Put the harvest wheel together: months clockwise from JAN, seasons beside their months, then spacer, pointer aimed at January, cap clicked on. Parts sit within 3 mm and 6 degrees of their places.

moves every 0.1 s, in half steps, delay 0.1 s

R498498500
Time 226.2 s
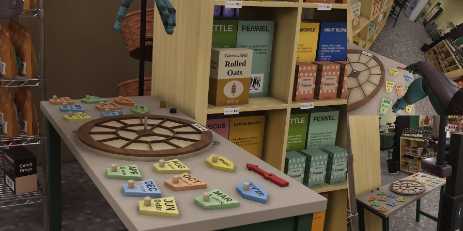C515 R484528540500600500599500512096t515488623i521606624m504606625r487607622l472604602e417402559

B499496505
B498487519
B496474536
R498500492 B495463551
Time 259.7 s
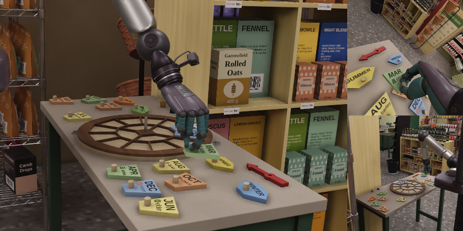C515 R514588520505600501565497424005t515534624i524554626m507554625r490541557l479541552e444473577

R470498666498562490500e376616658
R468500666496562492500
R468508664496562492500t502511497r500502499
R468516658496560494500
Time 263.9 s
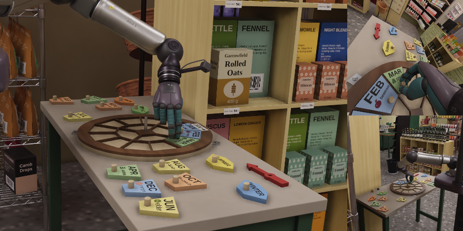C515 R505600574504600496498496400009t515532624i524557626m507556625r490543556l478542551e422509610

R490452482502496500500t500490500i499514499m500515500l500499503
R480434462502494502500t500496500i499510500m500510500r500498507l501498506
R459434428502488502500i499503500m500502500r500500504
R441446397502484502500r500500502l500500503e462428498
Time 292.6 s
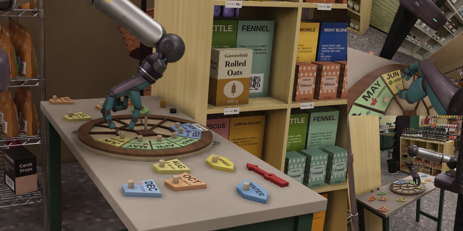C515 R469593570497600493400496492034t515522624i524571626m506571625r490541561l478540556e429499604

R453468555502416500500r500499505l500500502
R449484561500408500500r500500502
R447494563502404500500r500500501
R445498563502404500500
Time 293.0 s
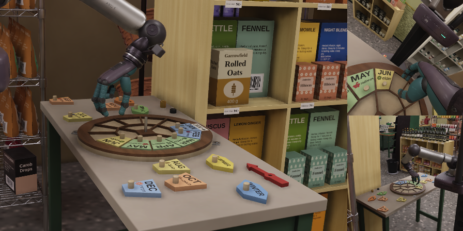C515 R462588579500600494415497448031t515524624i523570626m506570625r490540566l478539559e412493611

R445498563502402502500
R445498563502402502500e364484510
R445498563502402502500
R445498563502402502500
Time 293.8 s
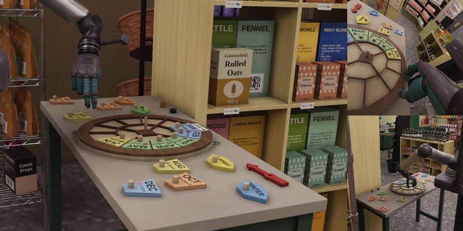C515 R445588600503600499509498400031t515524624i523570626m506570625r490540566l478539559e370486612

R445498563500402502500
R445498563502402502500
R445500565500402502500
R447502565500404502500
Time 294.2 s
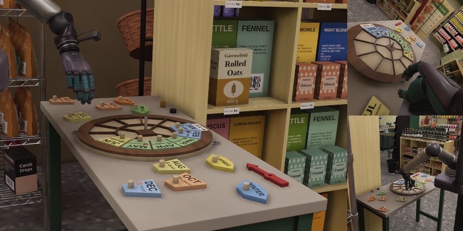C515 R436588611502600500560499420031t515524624i523570626m506570625r490540566l478539559e354481606

R447512563500404502500
R449520561500406502500
R455530553500420502500
R464536540500436500500
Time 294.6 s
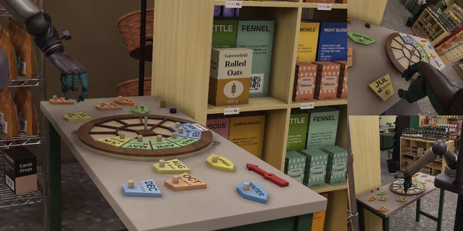C515 R428590621500600500593500463031t515524624i523570626m506570625r490540566l478539559e345477599

R478538524500460500500
R490536512500478500500
R496526504
R500516500
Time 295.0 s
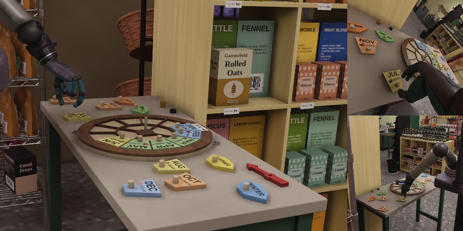C515 R424596626500600500599500486031t515524624i523570626m506570625r490540566l478539559e343479599

R500508498
hold
hold
hold
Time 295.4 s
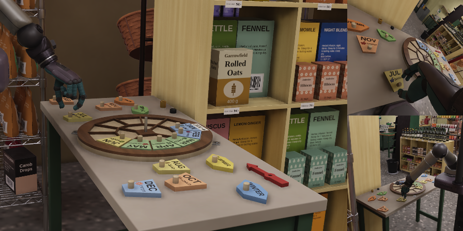C515 R424598626500600500599500486031t515524624i523570626m506570625r490540566l478539559e343481600

R502512498t500505500i500494500m501495500
R502526498
R502532498t500505500i500494500m500495500
R500530498t500504500i500494500m500495500
R500520498t500504500i500494500m500495500
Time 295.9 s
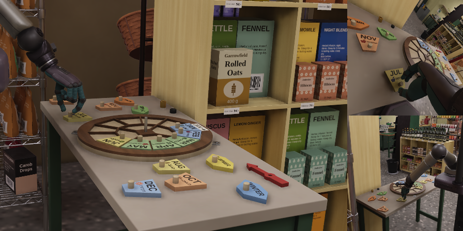C515 R424601626500600500599500486022t515528624i523565626m507565625r490540566l478539559e343483601

R500514498t499504500i500494500m500495500
Rt499504500i500494500m500495500
Rt500505500i500493500m500495500
Rt500505500i500493499m500495500
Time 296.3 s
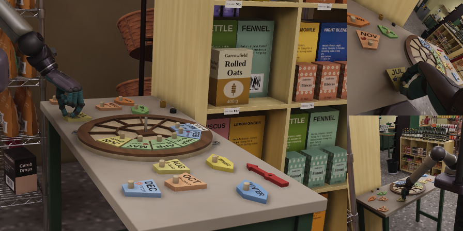C515 R424603626500600500599500486011t515533624i523558626m506559625r490540566l478539559e343485603

Rt500500499i500498499m500495500
Rm500494500
Rt501507498i499494498m500499499
R498496498t501513497i499492498m500499498r500500498l501500498
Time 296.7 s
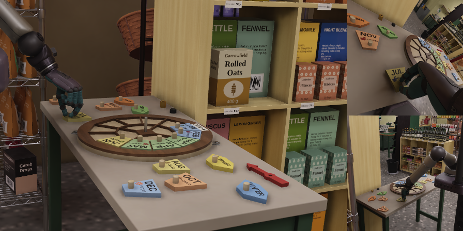C515 R424603626500600500599500486007t515532624i524556626m507554626r490540566l478539559e343486603

R500486498t501517496i499492498m499498498r500500497
R502464496500494500500t501515496m499496498l501501497
R508434490502484500500t502513496i497491497r500500497
R518420478502464500500i497490496m500495497r500500497l500500498
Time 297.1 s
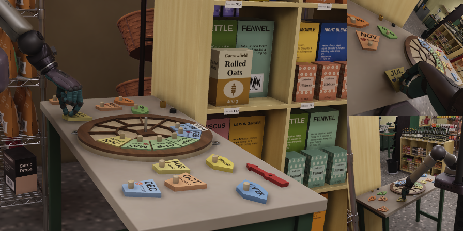C515 R424602626500600500599500487004t514536624i525555627m506555625r490540563l479540557e343484602

R530420462502440498500t502508498i497491497m500497498l500500498
R539440450504418496500t502509497r500500497l500500498
R545464441504404496500t503511497i497491497m500496499l500501498
R547484437506398498500t503512496i497490496m500496498r500501497l500501498
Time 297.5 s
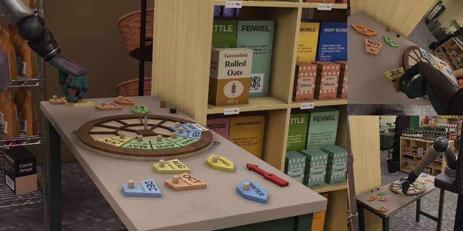C515 R428590621501600501599499515004t514536624i525555627m506554625r490540560l479540554e348470596

R545496439506396500500l500501498e648478532
R543498439508394500500r500501498l500501498e660500538
R541500439508394502500e667522540
R543500437506394504500e672536532
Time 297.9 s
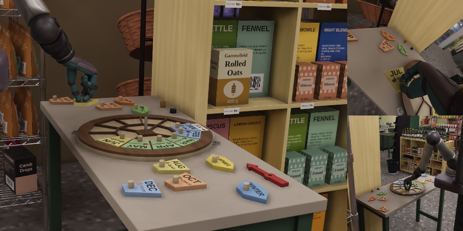C515 R438588611501600504569496573004t514535624i524555626m506554625r490541557l478541551e377465601

R545500435506394504500r499501499e670546524
R547500433506394504500e662554514
R547498433506396506500e650558504
R549498433504396506500e634562496
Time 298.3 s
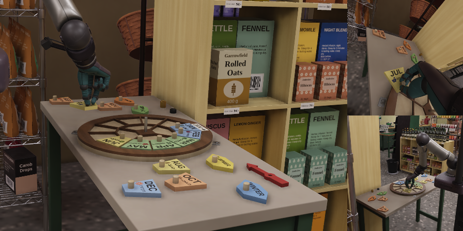C515 R444588603497600506523495597004t514536624i524555626m506554625r490542556l478542551e397470604

R551500433502394506500e616562495
R551500435502394506500e600564493
R551502435500394506500e584566493
R551506437500396508500
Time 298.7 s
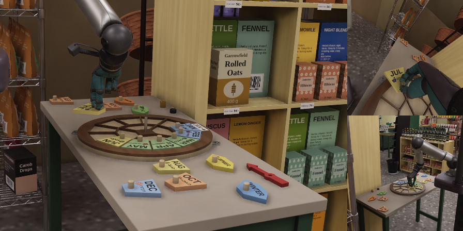C515 R451588593491599505465493593004t514535624i524555626m506554625r490542556l478542551e417480603

R549512437498396506500
R545520443498406506500
R535528454498420506500
R526532468500444504500
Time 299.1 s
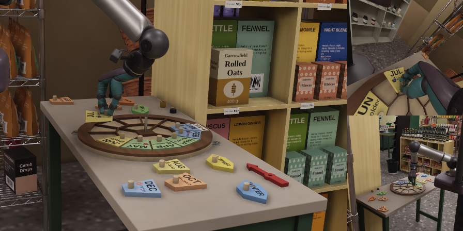C515 R460590582487599497416490554004t514535624i524555626m506554625r490542556l478542551e429492602

R514532482500466502500
R506526490t503511497m500498499r500501499
R502518496t503509498i498491497r500501500
R500510498
